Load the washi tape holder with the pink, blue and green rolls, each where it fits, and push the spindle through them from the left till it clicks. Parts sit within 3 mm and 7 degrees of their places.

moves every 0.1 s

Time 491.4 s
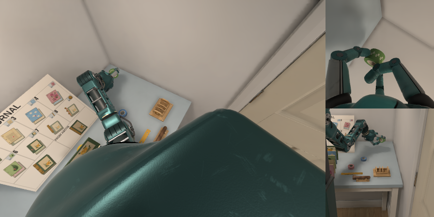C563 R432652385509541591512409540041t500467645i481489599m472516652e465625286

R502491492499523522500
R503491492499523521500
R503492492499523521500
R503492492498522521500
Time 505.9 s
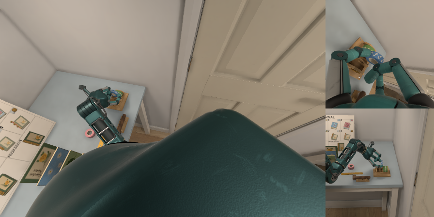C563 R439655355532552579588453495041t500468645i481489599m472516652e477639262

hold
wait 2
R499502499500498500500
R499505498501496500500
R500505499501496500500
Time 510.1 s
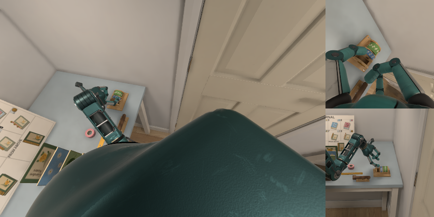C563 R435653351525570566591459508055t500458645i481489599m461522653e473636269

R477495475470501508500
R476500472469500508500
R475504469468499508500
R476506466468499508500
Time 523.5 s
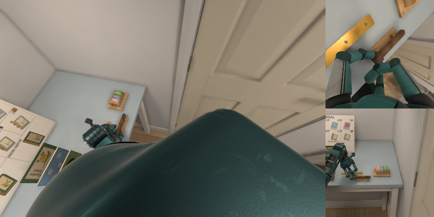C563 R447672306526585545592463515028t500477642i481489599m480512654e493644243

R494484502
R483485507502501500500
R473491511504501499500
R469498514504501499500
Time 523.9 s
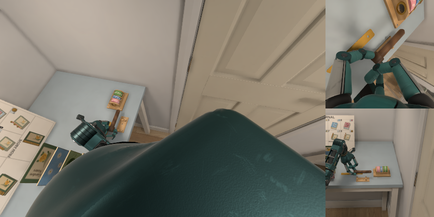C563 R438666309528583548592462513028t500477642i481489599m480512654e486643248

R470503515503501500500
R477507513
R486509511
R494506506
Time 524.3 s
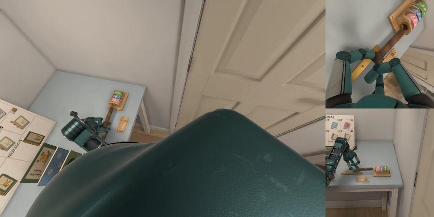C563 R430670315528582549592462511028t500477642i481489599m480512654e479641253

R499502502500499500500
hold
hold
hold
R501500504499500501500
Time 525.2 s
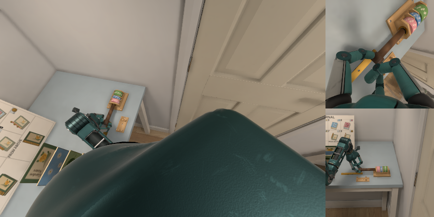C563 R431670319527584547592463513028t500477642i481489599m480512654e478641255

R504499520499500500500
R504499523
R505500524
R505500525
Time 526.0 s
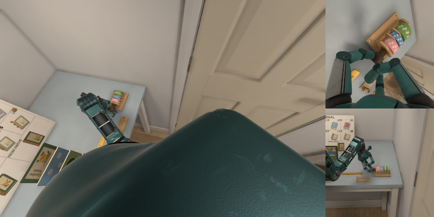C563 R435670339528584546592463513028t500477642i481489599m480512654e475637267

R502500510
R501500506
hold
hold
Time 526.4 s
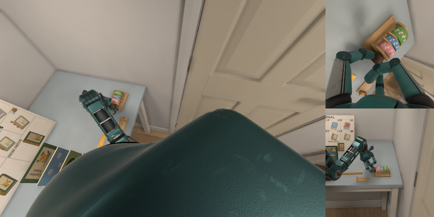C563 R436670342527584546592463513028t500477642i481489599m480512654e474637268

Rt500490501m491505500
Rt500481505m493504498
Rt500481505
Rt500486503m493504498
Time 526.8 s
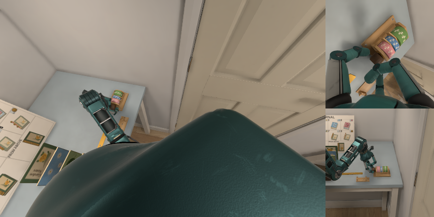C563 R436670342527584546592463513040t500465645i481489599m475515653e474637268

Rt500497501m491505500
Rt500502501m493504501
Rt500504500m496502501
hold
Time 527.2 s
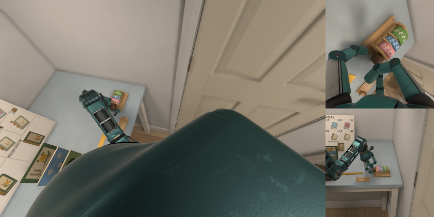C563 R436670342527584547592463513050t500459648i481489599m467519652e474637268

Rt500502499
Rt500502499
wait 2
R502498490
R506497481
R514498484
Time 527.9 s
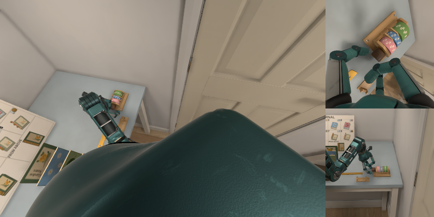C563 R436669339527584546592463513048t500463646i481489599m466519653e476638265

R519499493
R515499502
R507500508
R502500510
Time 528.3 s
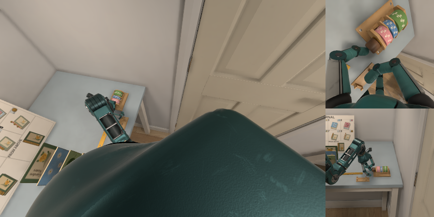C563 R442669337527585546592463514048t500463646i481489599m466519653e479639264

R502500512t500502498
R503500515t500502498
R503499517
R503499517
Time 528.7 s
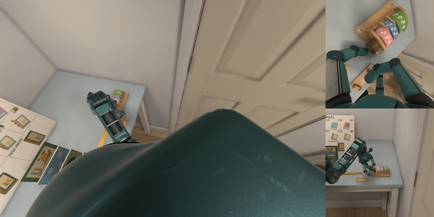C563 R443669339527585545592463516049t500462643i481489599m466519653e479639267

hold
hold
R499499504t500495507i510506523m486508500
R497496493504504502500t500473510i552530552m481511500
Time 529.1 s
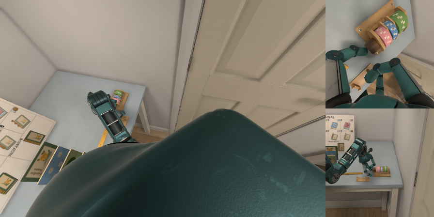C563 R443669339526585546591463516050t500461644i482490603m464521653e479639266

R497486487504503507500t500472508i568539550m482510500
R497473484503502511500t500483503
R498460486503501511500t500499500i536521506
R498456491502500508500t500503500
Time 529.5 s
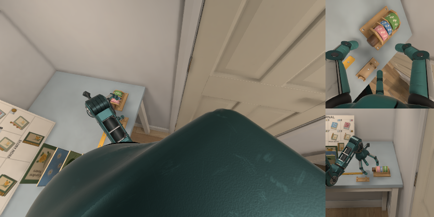C563 R441658332516586549596475513102t500437653i547527653m447531653e481640261

R499462496501500504500t500503499
R499472499t500500499
R499485500
R500495500
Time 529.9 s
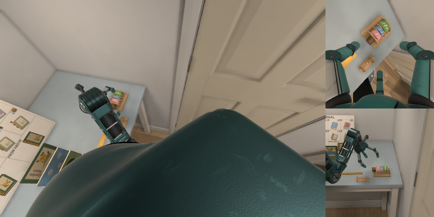C563 R441645331512586550597479512105t500439652i553531652m447531653e478638265

hold
hold
hold
hold
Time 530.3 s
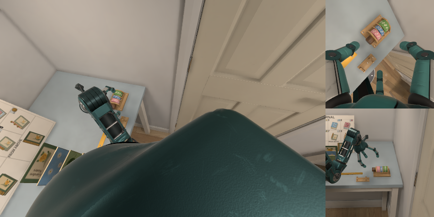C563 R441645331513586550597478512106t500439652i553531652m447531653e478638266

R500500500
hold
hold
hold
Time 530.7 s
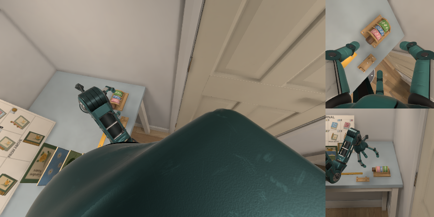C563 R441645331513586550597478512106t500439652i553531652m447531653e478638266

hold
hold
hold
hold
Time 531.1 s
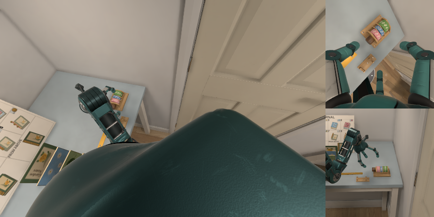C563 R441645331513586550597478512106t500439652i553531652m447531653e478638266

hold
hold
hold
hold
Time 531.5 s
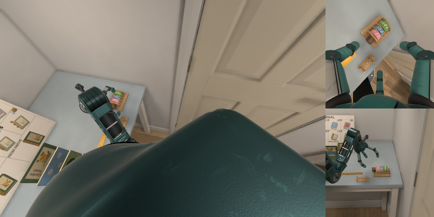C563 R441645331513586550597478512106t500439652i553531652m447531653e478638266

done
